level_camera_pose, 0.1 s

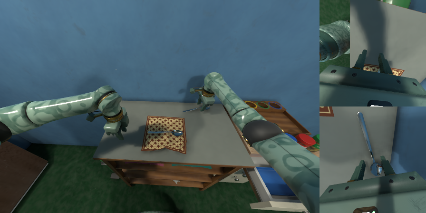R 263 475 492, 1 99 17, -14 -16 98, 45. L -174 438 269, 0 100 -1, 8 1 100, 35. Base. Camera 653, 0 70 72, 100 0 0
R566619373501599517486484598045 L457609317500600499508501600035 B500500500

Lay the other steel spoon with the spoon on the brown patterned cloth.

R566619373501599517485484598030 L457610317500600499508501600035
